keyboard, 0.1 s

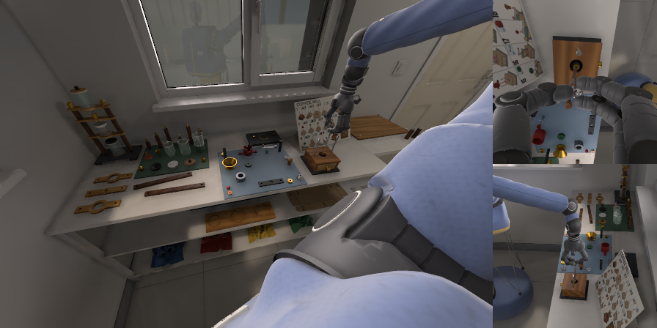R 414 411 712, -3 100 -1, 16 -1 -99, 0, tips 0 -13 158, 15 11 160, -15 9 159. Base. Camera 629, 0 66 75, 100 0 0

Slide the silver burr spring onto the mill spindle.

> d2 w2 k1 j1 x1
